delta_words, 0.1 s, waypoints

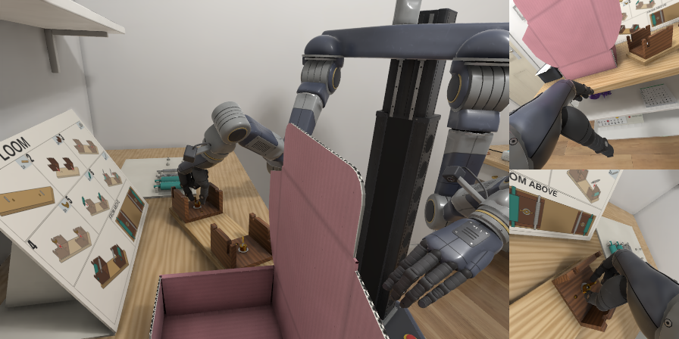R -137 336 700, 6 99 10, -85 0 53, 8, tips 14 29 124, 15 62 125, 6 43 74, -9 40 66, -21 39 59. L 273 343 415, -34 93 10, 82 25 51, 96, tips 15 12 123, 21 -106 124, 4 -106 125, -13 -107 122, -28 -104 102. Base. Camera 391, 1 34 94, 100 -3 0

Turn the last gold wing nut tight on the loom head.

R left 1 cw 17 tipright 1 close 3t502504499i500500501m500500500r500500500l500500500 L right 0 tipaway 0 B500500500
